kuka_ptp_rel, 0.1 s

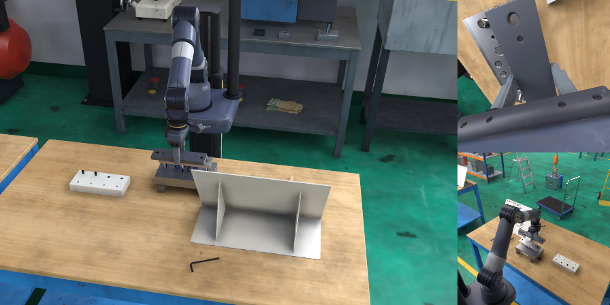R joints -8 42 71 0 67 -83, 573 75 983, -1 0 -100, 100 1 -1, 56. Torso joints 523. Base. Camera 1956 489 1969, -82 -14 -56, -18 98 2

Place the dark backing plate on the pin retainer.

PTP_REL {A1 -0.45, A2 -1.26, A3 2.28, A4 -0.24, A5 -1.12, A6 0.55}
GRIP(45.9)
